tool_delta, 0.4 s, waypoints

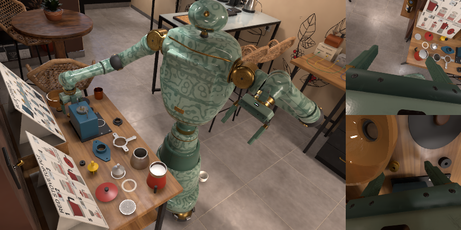R -464 957 1117, 0 100 0, 73 0 69, 92. L 301 541 610, -53 75 -40, -64 -4 77, 110. Base. Camera 1005, 9 63 77, 99 -14 0

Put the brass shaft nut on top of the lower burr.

R500500530500500500500 L500500500 B500500500
